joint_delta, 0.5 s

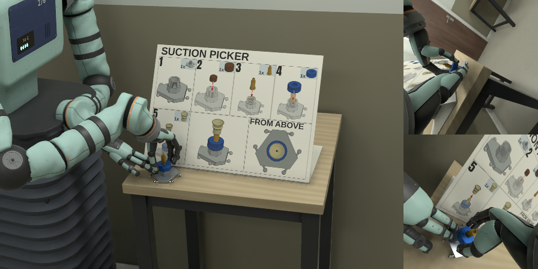R joints 40 30 -51 105 68 -73 15, 407 -3 38, 1 0 -100, 36 93 1, 39, tips 12 13 104, 20 65 105, 5 65 105. L joints 14 6 -66 108 6 -123 102, 305 6 -15, 10 24 -97, -99 -2 -11, 25, tips 47 -87 63, 22 -121 81, 4 -129 85. Torso joints 247. Base. Camera 1040 -1273 827, -34 82 -45, 93 36 -5

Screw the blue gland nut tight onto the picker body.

R603483474338859411037499t500500500i500500500m500500500 L496489531475552499471485i505528520m503516515 B500500500
